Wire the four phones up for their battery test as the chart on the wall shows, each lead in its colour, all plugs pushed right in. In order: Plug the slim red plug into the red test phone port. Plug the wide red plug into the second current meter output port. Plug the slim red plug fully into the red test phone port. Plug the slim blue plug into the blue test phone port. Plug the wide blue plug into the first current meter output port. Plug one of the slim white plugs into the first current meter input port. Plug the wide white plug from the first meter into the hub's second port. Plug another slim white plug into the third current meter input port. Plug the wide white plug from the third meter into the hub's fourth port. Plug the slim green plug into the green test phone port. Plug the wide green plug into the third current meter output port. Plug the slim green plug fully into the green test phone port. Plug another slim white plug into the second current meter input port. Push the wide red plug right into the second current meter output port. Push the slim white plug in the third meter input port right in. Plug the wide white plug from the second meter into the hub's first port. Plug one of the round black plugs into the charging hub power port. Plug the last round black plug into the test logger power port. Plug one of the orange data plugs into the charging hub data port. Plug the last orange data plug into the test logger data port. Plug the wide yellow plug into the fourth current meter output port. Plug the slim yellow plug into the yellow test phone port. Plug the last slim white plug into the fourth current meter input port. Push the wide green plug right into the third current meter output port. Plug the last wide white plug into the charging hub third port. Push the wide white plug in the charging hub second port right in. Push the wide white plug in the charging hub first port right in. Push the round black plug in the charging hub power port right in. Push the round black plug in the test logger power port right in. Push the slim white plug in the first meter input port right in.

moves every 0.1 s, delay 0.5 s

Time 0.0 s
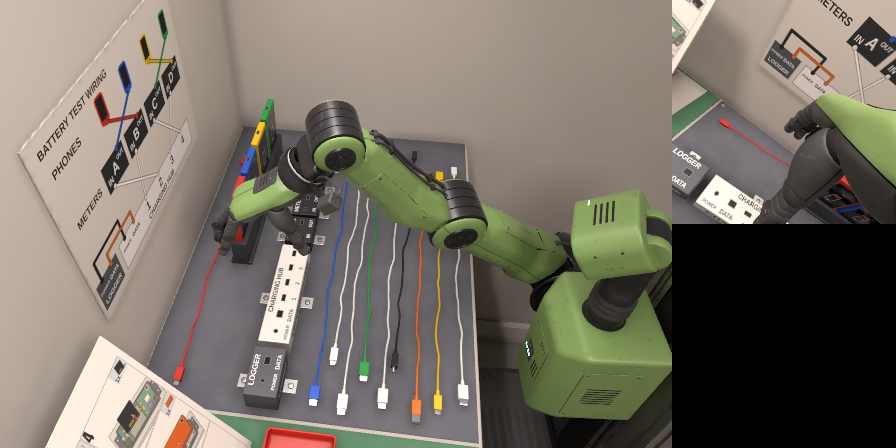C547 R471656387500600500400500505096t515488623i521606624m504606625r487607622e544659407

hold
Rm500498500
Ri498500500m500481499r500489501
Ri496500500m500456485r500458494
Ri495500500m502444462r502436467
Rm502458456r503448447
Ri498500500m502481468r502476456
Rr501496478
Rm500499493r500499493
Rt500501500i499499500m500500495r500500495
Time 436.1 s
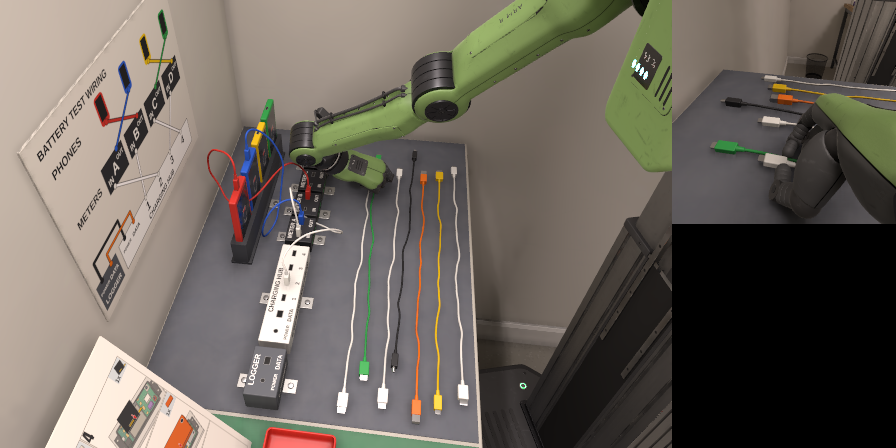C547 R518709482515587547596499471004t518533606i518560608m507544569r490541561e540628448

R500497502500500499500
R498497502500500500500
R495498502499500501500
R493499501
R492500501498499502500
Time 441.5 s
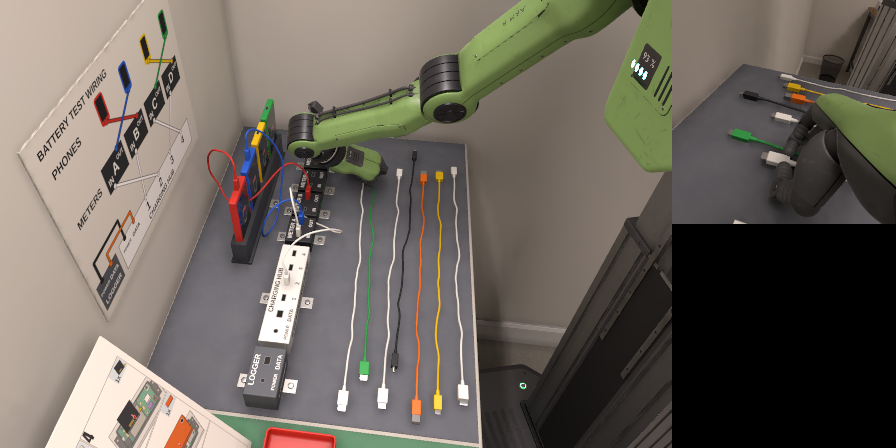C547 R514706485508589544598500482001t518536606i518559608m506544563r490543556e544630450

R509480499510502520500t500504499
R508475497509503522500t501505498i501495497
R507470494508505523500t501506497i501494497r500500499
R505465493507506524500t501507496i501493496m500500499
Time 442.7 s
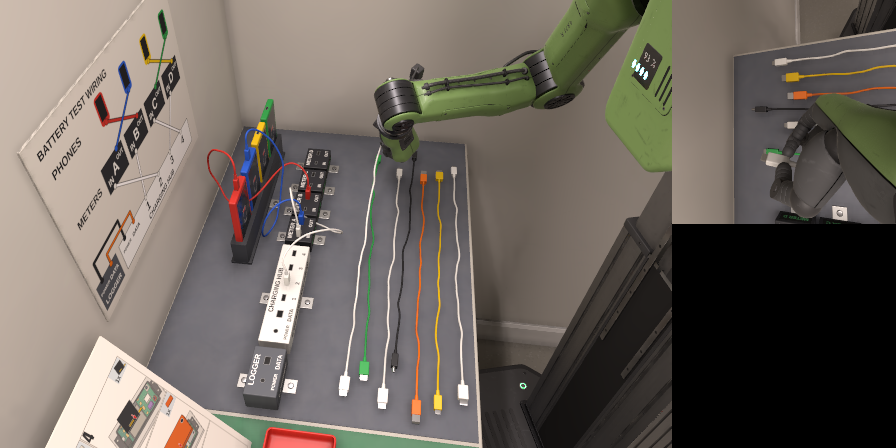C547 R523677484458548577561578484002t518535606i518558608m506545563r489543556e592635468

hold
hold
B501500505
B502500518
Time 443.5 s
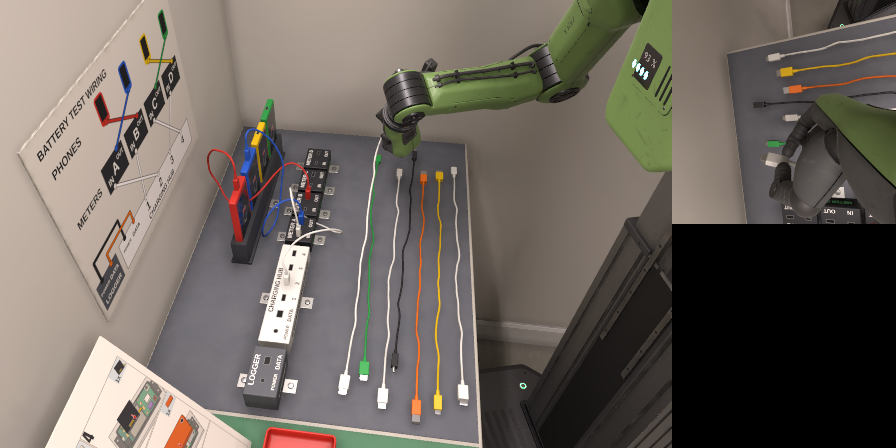C547 R523674483457544579553583482002t518535606i519558608m506545564r489543557e594634470

B507500557
R501499499 B506500545
R502499500 B504500528
hold
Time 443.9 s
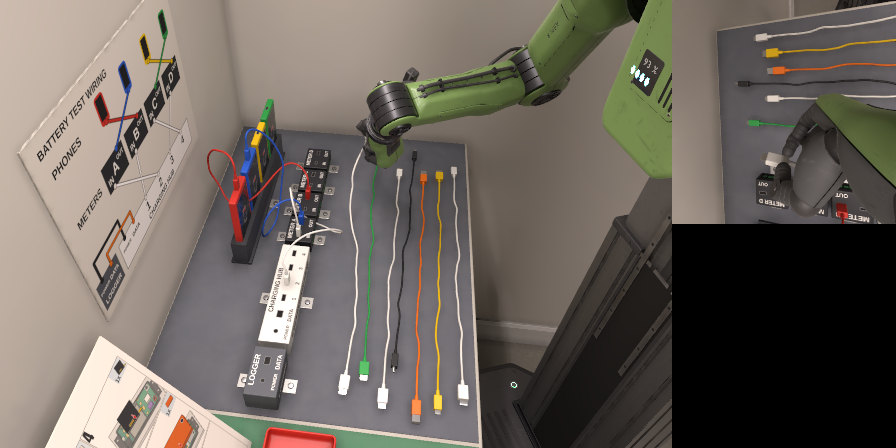C547 R510674472448545573555583488002t518535606i519558608m506545564r489543557e585634468

R501500502
hold
R501500500
hold
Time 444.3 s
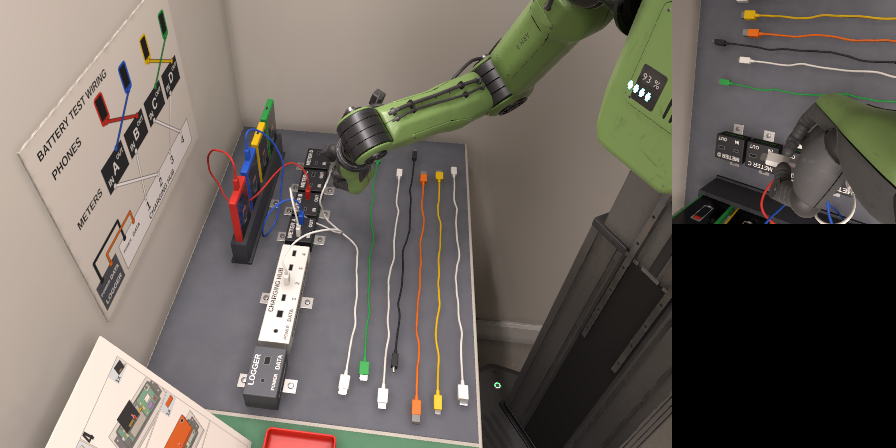C547 R495673454438545564556583497002t518535606i519558608m506545564r489543557e568634461

hold
hold
hold
R501499505500497503500
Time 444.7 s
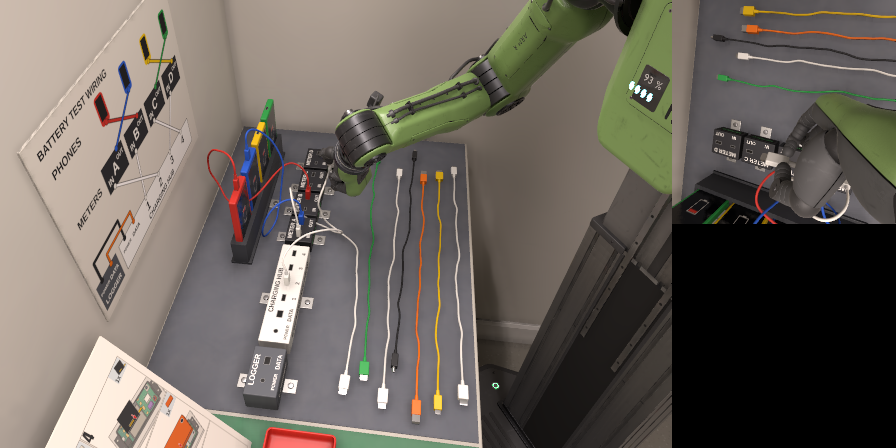C547 R494673453437544564556583498002t518535606i519558608m506545564r489543557e567634460

R502499509500492507500
R503499509498488511500
R504499506494485513500
R504502499491484513500
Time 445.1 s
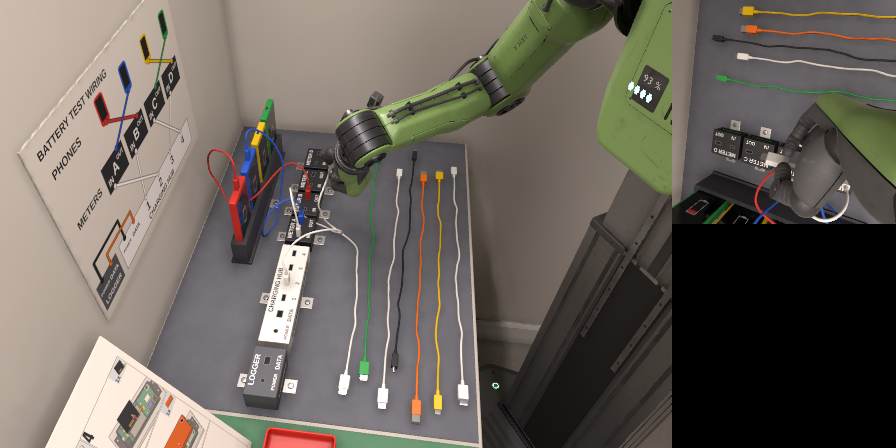C547 R494674453437545564556583498002t518535606i519558608m506545564r489543557e567634460

R504504493488484511500t500504498m500500501
R504506488485487509500
R505509486483489507500t500505498i501495498m500499500
R507511485482490505500i501494497m500500499
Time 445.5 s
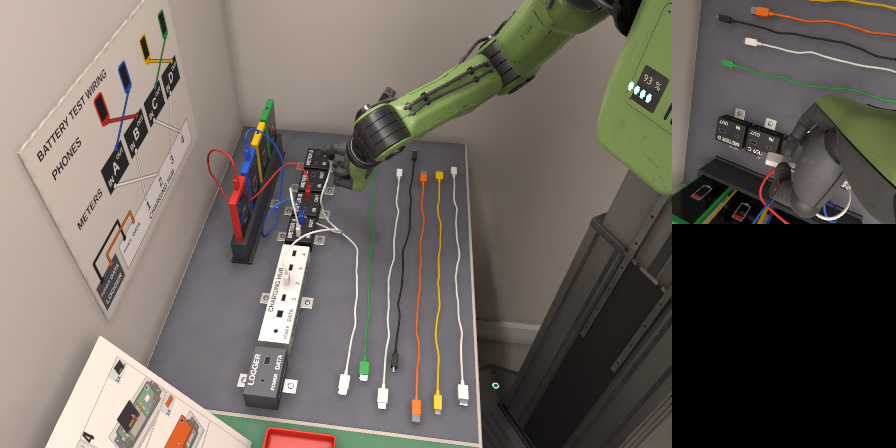C547 R494673456425537554546589502002t518535606i519558608m506545564r489543557e572628468

R508511486480492504500t500506497i501493496r500500499
R507511488479494503500t500507497
R507512490479496501500t500508496i501492495
R507512492478497500500t501508496
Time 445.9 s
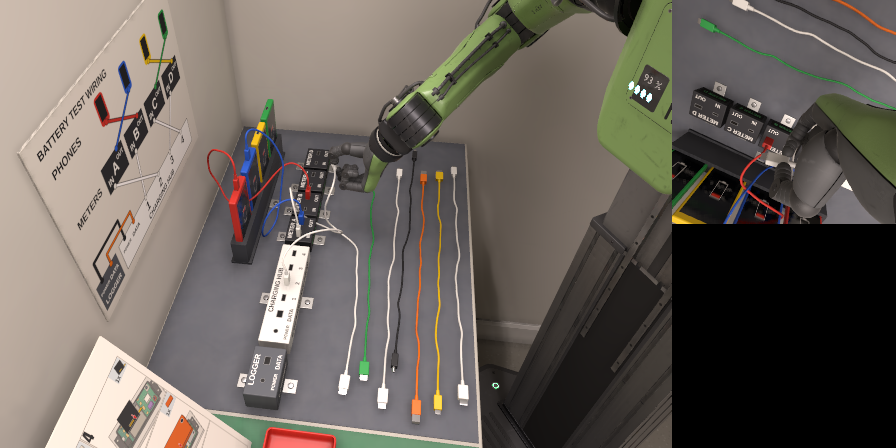C547 R495675452410532531531595493002t518535606i519558608m506545564r489543557e578614482

R506511494477498499500m500500499
R505510498477500498500
R503509501478501497500
R502508504478502496500
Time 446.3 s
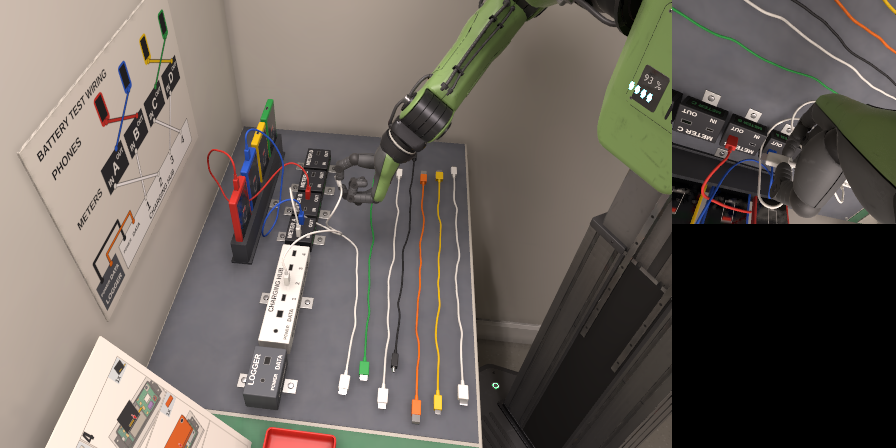C547 R498679445406533512528591469002t518535606i518558608m506545563r489543556e578604489

R501507508478503496500
R500506511478504496500
R498505514478505495500
R497504518478505495500
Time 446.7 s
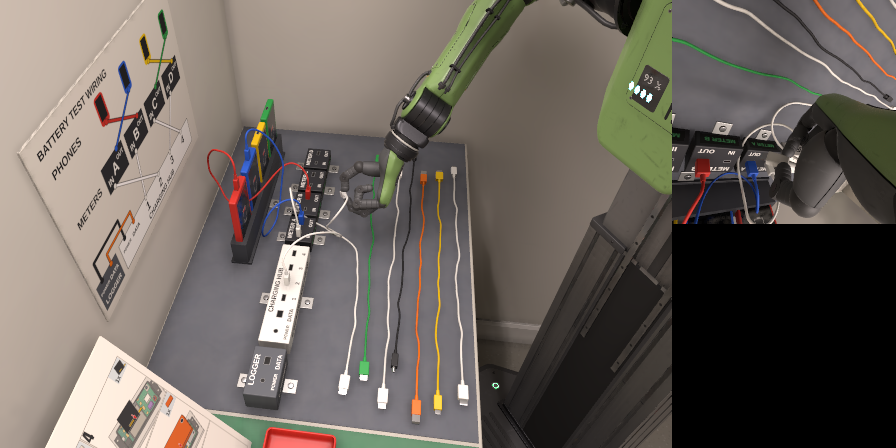C547 R500684443407536499530575441002t518535606i518558608m506545562r489543556e577599491

R496502521478506495500
R495500524478507495500
R495499526478508495500
R493500529478509496500
